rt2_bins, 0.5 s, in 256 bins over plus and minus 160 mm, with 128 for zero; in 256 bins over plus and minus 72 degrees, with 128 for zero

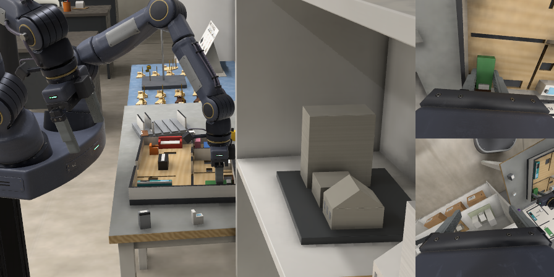R 369 -371 338, 19 21 -96, 0 98 21, 110. L 534 88 42, 0 0 -100, -26 96 0, 35. Base. Camera 888 -1392 709, -24 91 -33, 97 25 -2

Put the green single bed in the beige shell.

0 128 128 128 128 128 128 0 128 127 130 128 128 128 139 128 128 128
